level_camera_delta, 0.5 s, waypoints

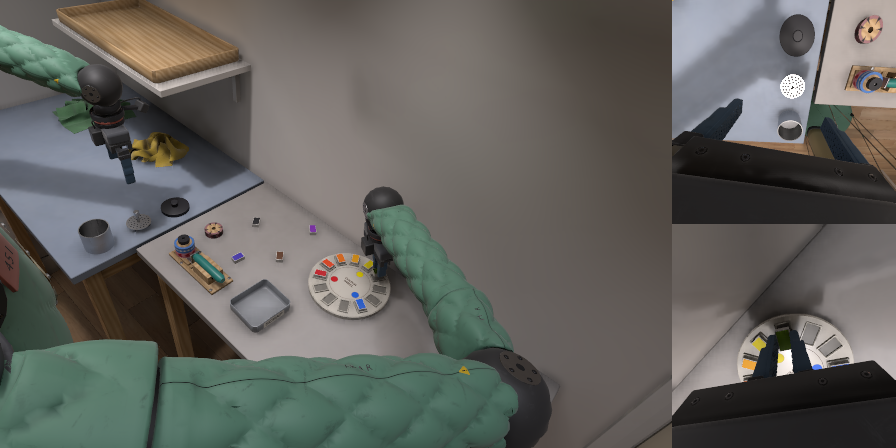R 194 800 736, 13 99 4, 30 0 -95, 18. L -462 669 894, 0 100 0, 62 0 -79, 110. Camera 853, 7 67 74, 99 -10 0

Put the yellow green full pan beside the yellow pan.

R501505500500500500482 L500500500
